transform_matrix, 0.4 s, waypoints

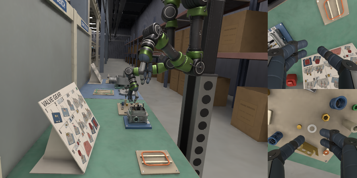R 322 -221 59, 0 0 -100, 50 -87 0, 30, tips 0 -24 145, 12 23 147, -12 23 146. L 358 381 320, 0 0 -100, 50 87 0, 20, tips 0 19 145, 12 -18 146, -12 -18 147. Base. Camera 517 1180 437, -14 -97 -19, -99 13 6
right matrix: 0.866 0.500 0.001 0.322 0.500 -0.866 0.001 -0.221 0.002 0.000 -1.000 0.059; gripper: 0.030; thumb: 0.000 -0.024 0.145; index: 0.012 0.023 0.147; middle: -0.012 0.023 0.146
left matrix: -0.866 0.500 0.002 0.358 0.500 0.866 0.004 0.381 0.000 0.004 -1.000 0.320; gripper: 0.020; thumb: 0.000 0.019 0.145; index: 0.012 -0.018 0.146; middle: -0.012 -0.018 0.147
base: 0.000 0.000 0.000

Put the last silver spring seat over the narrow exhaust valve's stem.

right matrix: 0.866 0.501 0.002 0.322 0.501 -0.866 0.000 -0.221 0.002 0.001 -1.000 0.025; thumb: 0.000 -0.024 0.146; index: 0.012 0.024 0.147
left matrix: -0.866 0.500 0.002 0.359 0.500 0.866 0.003 0.381 0.000 0.004 -1.000 0.320; thumb: 0.000 0.019 0.146
